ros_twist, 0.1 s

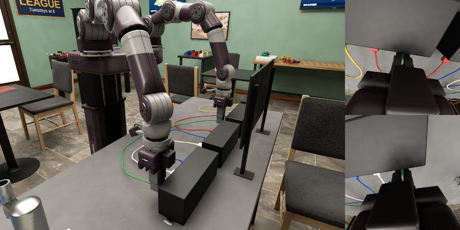R 502 -410 48, -1 1 -100, 0 -100 -1, 11. L 500 110 46, 0 -1 -100, 0 -100 1, 11. Base. Camera 767 -782 439, -47 80 -38, 86 51 1

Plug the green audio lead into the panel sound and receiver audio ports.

right_twist: {linear: {x: 0.025, y: 0.003, z: 0.000}, angular: {x: -0.02, y: -0.02, z: 0.00}}
right_gripper: {position: 0.000}
left_twist: {linear: {x: 0.027, y: -0.001, z: 0.001}, angular: {x: 0.04, y: 0.03, z: 0.00}}
left_gripper: {position: 0.000}
cmd_vel: {linear: {x: 0.000, y: 0.000}, angular: {z: 0.00}}
